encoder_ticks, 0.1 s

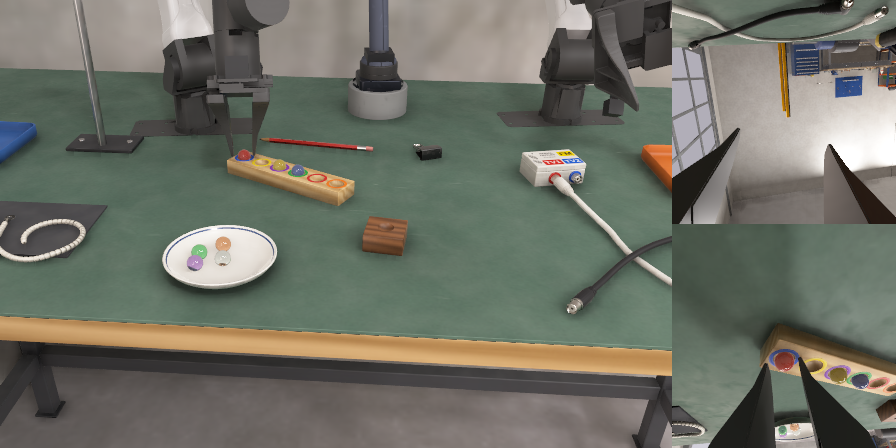R joints 29 -27 145 43 100 26, 230 -219 35, 37 0 -93, -2 100 -1, 26. L joints 6 -56 166 -9 95 -15, 344 298 137, 98 -1 -19, 6 96 27, 75. Camera 1084 -170 395, -87 8 -49, 9 100 1
2376,1741,3696,2536,3187,2341,26,2115,1414,3937,1943,3134,1882,75

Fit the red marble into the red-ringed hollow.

2376,1741,3695,2536,3186,2341,22,2115,1414,3937,1943,3134,1882,75
